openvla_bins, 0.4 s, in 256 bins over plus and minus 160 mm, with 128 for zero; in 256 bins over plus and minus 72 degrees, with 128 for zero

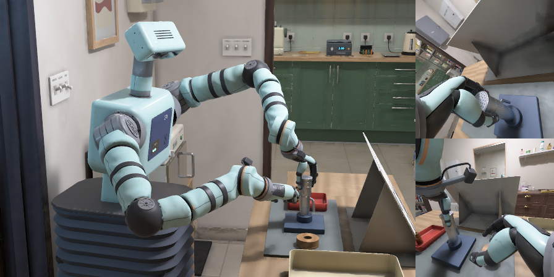R 217 173 1705, 18 44 88, 98 -1 -19, 25, tips 13 13 104, 12 65 105, 5 37 62. L 296 138 1834, 0 97 25, -78 16 -61, 32, tips 12 -15 105, 18 -60 106, 3 -60 105. Camera 729, -1 -97 -24

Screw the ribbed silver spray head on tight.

128 128 128 128 128 128 81 128 128 128 128 128 128 128 128 128 129 128 128 128 160 136 48 129 119 126 128 133 126 129 129 127
